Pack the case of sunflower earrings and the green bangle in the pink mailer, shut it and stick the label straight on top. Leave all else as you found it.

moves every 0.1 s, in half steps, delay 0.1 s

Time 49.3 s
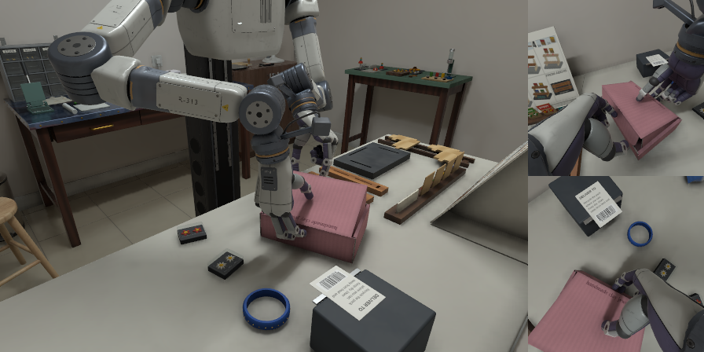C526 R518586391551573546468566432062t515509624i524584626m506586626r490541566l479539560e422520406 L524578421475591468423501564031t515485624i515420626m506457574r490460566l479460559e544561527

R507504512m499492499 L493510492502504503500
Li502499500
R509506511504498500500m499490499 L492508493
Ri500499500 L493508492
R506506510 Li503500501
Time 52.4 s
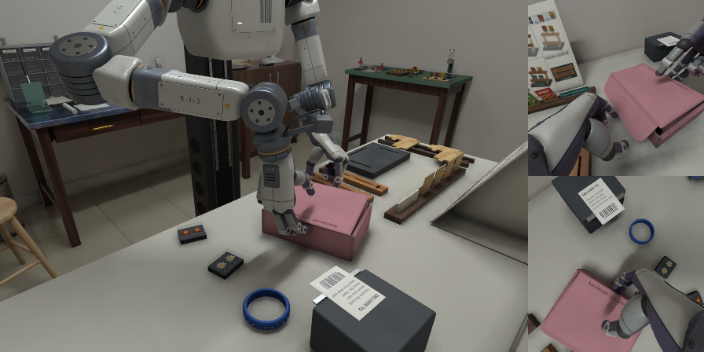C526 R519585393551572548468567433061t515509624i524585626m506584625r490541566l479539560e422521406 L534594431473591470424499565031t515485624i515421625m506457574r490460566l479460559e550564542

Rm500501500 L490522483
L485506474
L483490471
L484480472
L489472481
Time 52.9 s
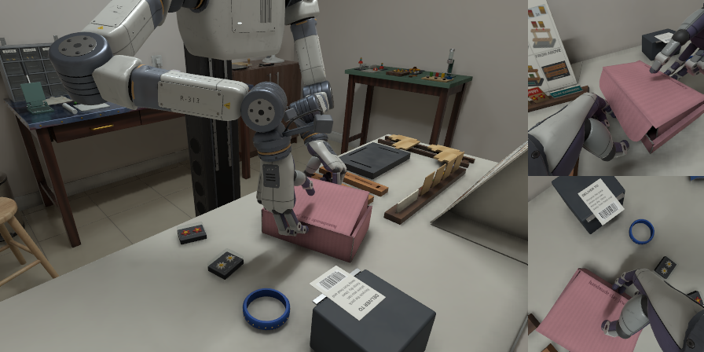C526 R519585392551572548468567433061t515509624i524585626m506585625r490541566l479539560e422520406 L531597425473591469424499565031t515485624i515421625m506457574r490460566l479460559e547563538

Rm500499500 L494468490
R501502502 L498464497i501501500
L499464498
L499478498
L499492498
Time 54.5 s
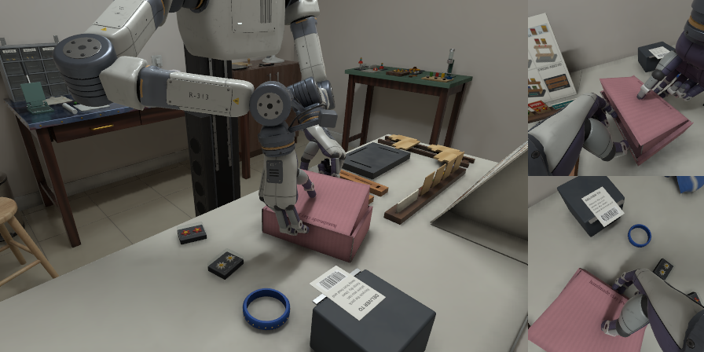C526 R520585393548578541466559427061t515508625i524585626m506585625r490541566l479539560e424521406 L528586420473591470424499565031t515485624i515421625m506457574r490460566l479460559e546562530

hold
hold
L500500500
R499504503491500505500
R502506508480500509500 L501500502
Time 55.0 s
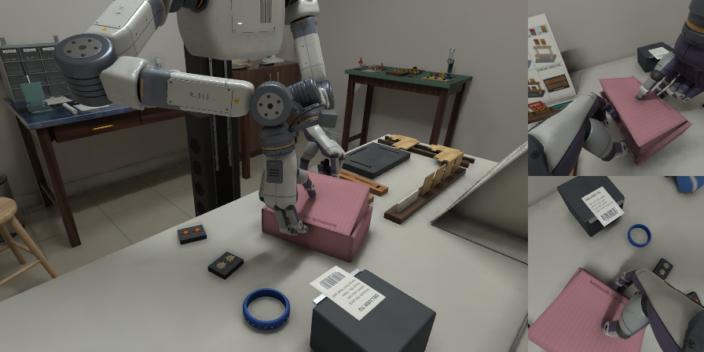C526 R520586393547578540465559427062t515508624i524585626m506585625r490541566l479539560e424521406 L528586420473591470424499565031t515485624i515422625m506457574r490460566l479460559e546562529

R504506511473500513500 L503500505
R506506510472500512500 L505498509
R506508510475500512500 L507496512
R505510509477500511500t498501500 L508494514
R505510509477500511500 L511490515
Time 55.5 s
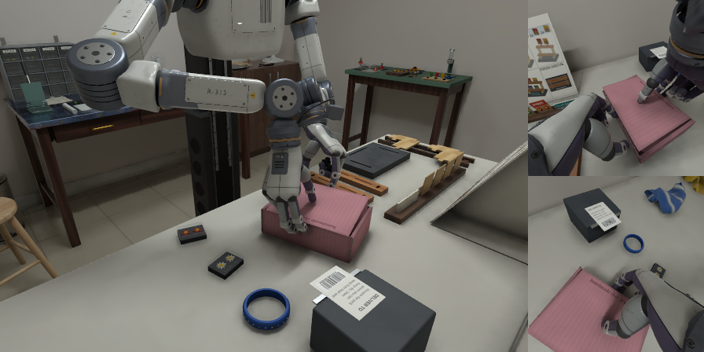C526 R520587395539589522460538416059t516510624i524585626m506585625r490541566l479539560e428523406 L530586422473591470424499565031t515485624i515422625m506457574r490460566l479460559e547562531

R505510509477500511500t498500501 L513484518
R505508509478500510500t498499501 L515480521
R504506507478500510500e526506501 L513480522i499500500
R501508506483500507500 L509486516
R502512503491500505500t499499500 L506494506
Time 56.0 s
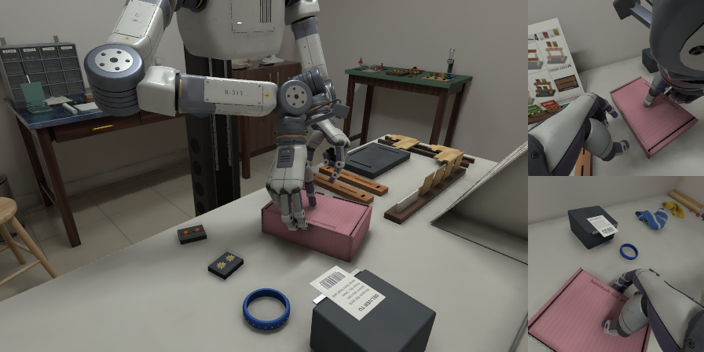C526 R521588395531595504458518411059t515510625i524585626m506585625r490541566l479539560e434526407 L532581427473591469424500565031t515485624i515421625m506457574r490460566l479460559e549562534

Rt499498500
R502516503
Rt499498500
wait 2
Rt499497500
L502502496
hold
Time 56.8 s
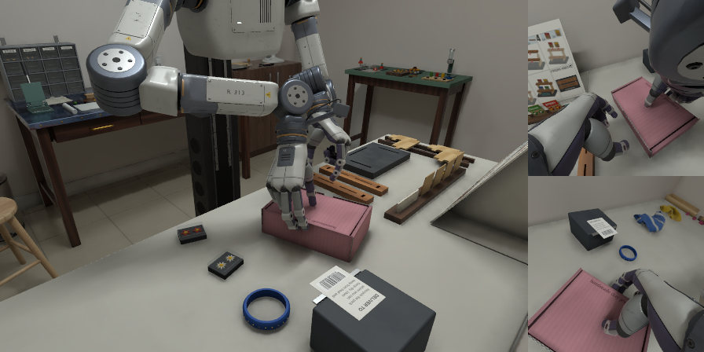C526 R521588395531595503458516411060t515510624i524585626m506585625r490541566l479539560e435526407 L533581427473591469424499565031t515485624i515421625m506457574r490460566l479460559e550562535

Rt499497500
hold
Rt499496500
R501512502
R497494495
R492474486497498502500t499504500i500494500m500494500
R493460472487490505500t500512500i500488500m500488500
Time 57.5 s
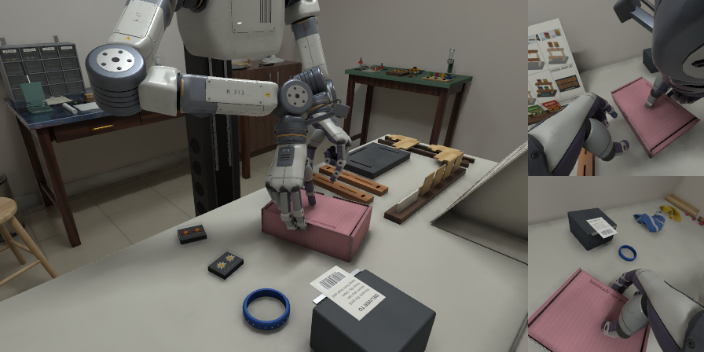C526 R520587395530595503458516411063t514507624i524585626m506585625r490541566l479539560e435526407 L533581427473591470424499565031t515485624i515421625m506457574r490460566l479460559e550562535

R492462463476480510500i500488500m500488500 L501498497500504500500
R494472455464468514500t501511500i500488500m500488500 L507494484504516500500
R497478446455458515500t500510500i500494500m500495500 L515492466510530501500
R496482442450454518500t500509500i500494500m500495500e480472489 L524490446515546503500
R495486440447454517500t500501499i500497499e476474491 L526488434518558503500
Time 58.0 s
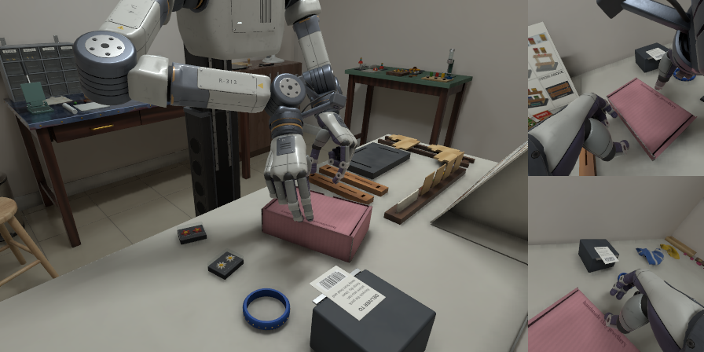C526 R518579383522596482482486403031t515523624i524569626m506569625r490541566l479539560e432520404 L535580423469592478435496575031t515485624i515421625m506457574r490460566l479460559e554560531

R495494440446456511500t501510497i499491498m500492498r500500498l500501498e468482498 L528484428518564503500
R493502440446454503500t500504499i500497499m500498499r500499500l500500499e463490503 L527482427518566503500
R490512439446454499500t501512498i499495499m500496498r500500498l500501498e460496507 L526480429518562503500
R488522440446454494500t500497502i500504501m500502501r500500502l500500501e465504511 L521484437516556504500e512408398
R488526444447454492500t500500501i500501500m500499500r500500501e477512511 L516488449514546504500e505410414
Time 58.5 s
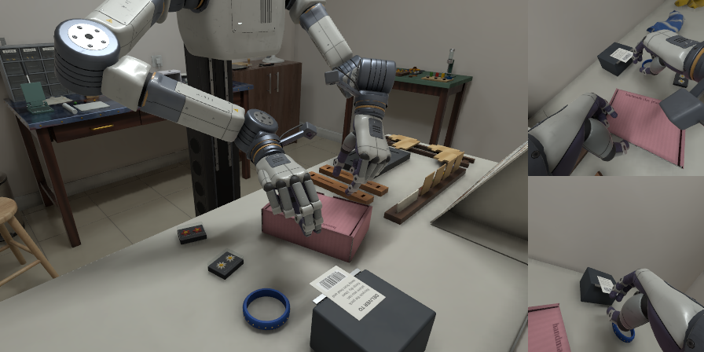C526 R517578366530581449521443421014t516534623i523562624m506564624r490540564l479539558e424516403 L541576406463592513483480597031t515485624i515421625m506457574r490460566l479460559e566542507

R490526448451458491500t499494502i501504501m500502502 L514492464510534501500e501424434
R492520458463466492500 L508496482e498458464
R494514469474474495500 L506498494500506500500
R498506485485486497500 L501500502
hold
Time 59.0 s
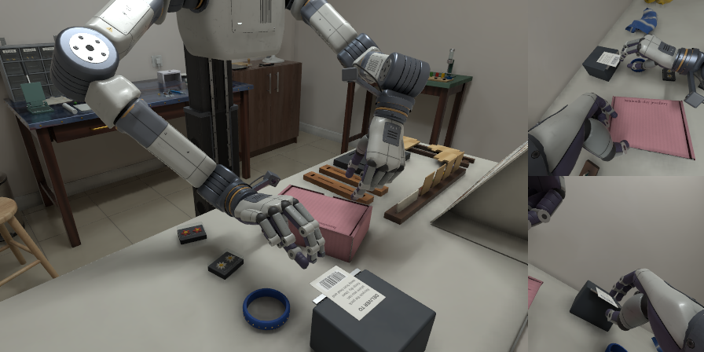C526 R516582354552559438536419454022t515528625i524566625m506565626r490540566l479539559e422519405 L544574400466591526504474596031t515485624i515421625m506457574r490460566l479460559e566526493

R500500500 L500500500
hold
R499500498
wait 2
L498500501
hold
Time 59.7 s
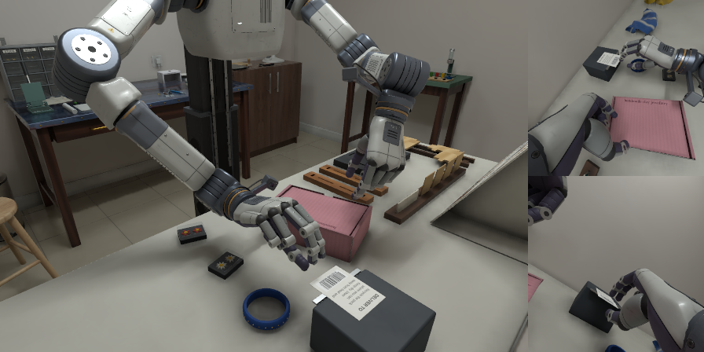C526 R516583354552558437536418455022t515528625i524566625m506565626r490540566l479539559e422519406 L544574400466591525504474597031t515485624i515421625m506457574r490460566l479460559e566526494

L498500501
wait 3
R508504491
R516506479
R520508475
R520508475499498498500t500507500i500496500m500494500
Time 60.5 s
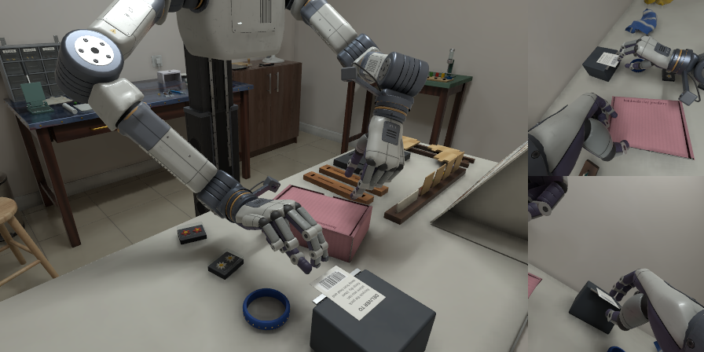C526 R517583352552558437536418455022t515528625i524566625m506565626r490540566l479539559e424520406 L543574401466591525504474597031t515485624i515421625m506457574r490460566l479460559e566527494

R520508475
R518506476i500495500m500494499
R512504484t500506499i500495500m500494499
Rt500505500i500495500m500495500
Rt500505500i500495500m501500500
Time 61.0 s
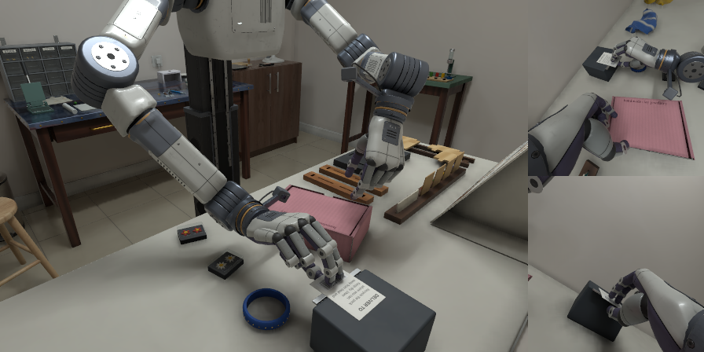C526 R522585346553557437536418456009t515535625i524560625m506559625r490540566l479539559e430523406 L543574401466591525504474597031t515485624i515421625m506457574r490460566l479460559e566527494

Rt500499500i500495500m500501500
Ri500495500
Rt500505498i499498499m500496499
Rt501510497i498497498m500494498r500500498l500500498
R500502500r500500497
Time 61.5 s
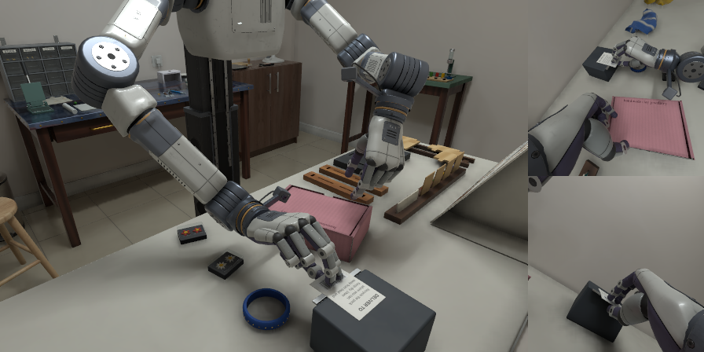C526 R522585346553557437536418456005t515536624i525556626m506558625r490540566l479539559e430522406 L543574401466591525504474597031t515485624i515421625m506457574r490460566l479460559e566527494

Rt501507498i499496498l501500497
Ri499495498m499494498r500500497
Rt501505499m499493497r500500497l501501498
R498494504t501506498i499494498l500500498
R492478509t501507498m500493497r500500497l500500498
